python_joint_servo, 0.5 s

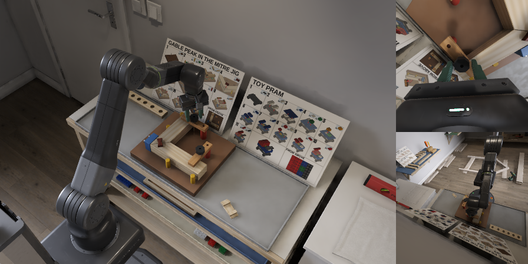R joints -8 49 69 0 62 132, 650 17 134, 0 0 -100, -83 55 0, 46. Torso joints 470. Base. Camera -173 -611 1226, 53 39 -75, 59 -80 0
arm.servo_j([-0.139, 0.849, 1.209, -0.001, 1.079, 2.295])
arm.gripper.move(0.046)
torso.move(0.470)
base.move(0.000, 0.000, 0.000)

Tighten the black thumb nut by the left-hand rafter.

arm.servo_j([-0.139, 0.821, 1.203, 0.002, 1.110, 2.302])
arm.gripper.move(0.045)
